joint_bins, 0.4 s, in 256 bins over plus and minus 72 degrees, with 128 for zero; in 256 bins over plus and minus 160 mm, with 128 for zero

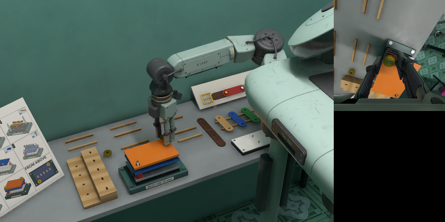R joints 18 113 -84 114 -66 86 158, 542 296 899, -1 1 -100, -88 -48 0, 38. Torso joints 593. Base. Camera -557 571 1774, 80 -21 -57, -29 -96 -5

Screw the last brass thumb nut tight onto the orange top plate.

123 124 138 120 127 142 115 92 129 128 128 128
